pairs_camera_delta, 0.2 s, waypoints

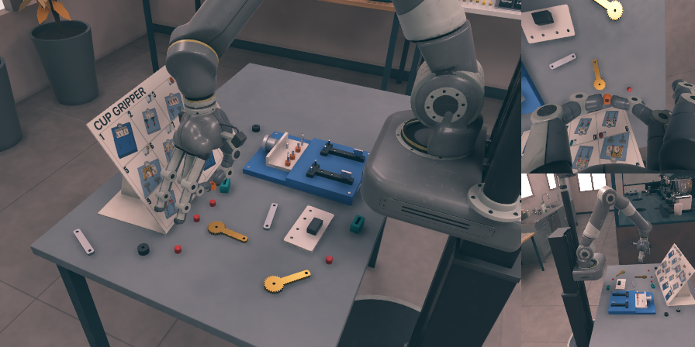R -101 26 929, 6 84 54, -66 44 -61, 10, tips 0 -20 158, 30 111 167, 0 14 160, -30 111 168. Base. Camera 750, 0 -79 -61

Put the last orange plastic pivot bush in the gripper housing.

position x=+37 y=-21 z=+28 rotation rx=-0.1 ry=+14.1 rz=+10.3 grip=-10 thumb thumb_x=+0 thumb_y=+1 thumb_z=-1 index index_x=+0 index_y=+0 index_z=+0 middle middle_x=+0 middle_y=-3 middle_z=-1 ring ring_x=+0 ring_y=+0 ring_z=+0 | base forward=+0 left=+0 turn_left=+0.0
